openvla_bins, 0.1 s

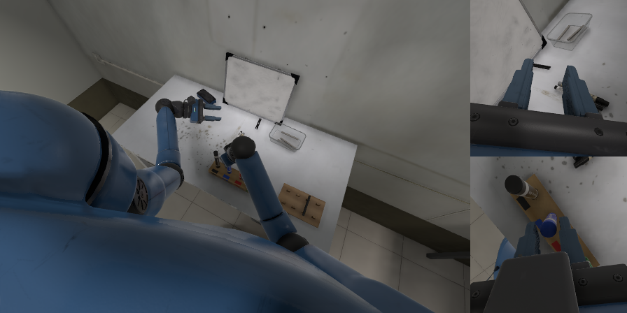R -24 14 789, -21 18 96, 82 -50 27, 28. L -76 -193 853, 93 2 36, 0 100 -5, 39. Base. Camera 1604, 0 -49 -87

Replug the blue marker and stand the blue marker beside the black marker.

128 128 128 128 128 128 92 128 128 128 128 128 128 105 128 128 128
